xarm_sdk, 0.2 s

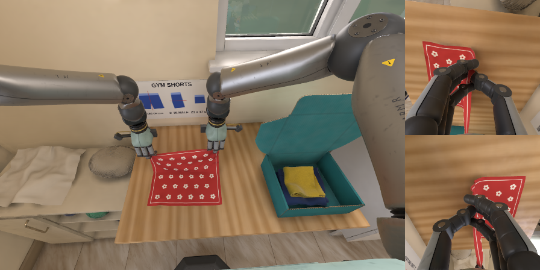R 556 -80 161, 0 0 -100, -100 -1 0, 0, tips 0 -2 144, 23 -5 144, 0 11 149, -23 -5 144. L 553 191 149, -1 -1 -100, 100 2 -1, 0, tips 0 2 144, 23 1 144, 0 -12 150, -23 4 143. Base. Camera 135 -4 719, 66 -4 -75, -6 -100 0
right.set_servo_cartesian([556.2, -79.8, 161.4, -179.8, 0.2, -89.6])
right.set_gripper_position(0)
right.move_thumb(0.0, -2.4, 143.8)
right.move_index(23.0, -5.1, 143.9)
right.move_middle(0.0, 11.1, 149.5)
right.move_ring(-23.0, -5.5, 143.8)
left.set_servo_cartesian([553.4, 191.1, 149.4, -179.5, 0.3, 91.1])
left.set_gripper_position(0)
left.move_thumb(0.0, 1.9, 143.9)
left.move_index(23.0, 1.4, 143.8)
left.move_middle(0.0, -12.1, 150.2)
left.move_ring(-23.0, 3.8, 143.5)
base.move(0.0, 0.0, 0.0)

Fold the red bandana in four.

right.set_servo_cartesian([556.0, -80.2, 161.5, -179.8, 0.1, -89.6])
right.move_thumb(0.0, 6.4, 139.2)
right.move_index(23.0, -5.4, 143.8)
right.move_middle(0.0, -2.6, 143.3)
right.move_ring(-23.0, -5.7, 143.7)
left.set_servo_cartesian([553.2, 191.5, 149.5, -179.4, 0.2, 91.1])
left.move_thumb(0.0, -6.4, 139.9)
left.move_index(23.0, 2.3, 143.9)
left.move_middle(0.0, 4.3, 143.6)
left.move_ring(-23.0, 3.3, 143.8)
base.move(0.2, 0.0, 0.0)
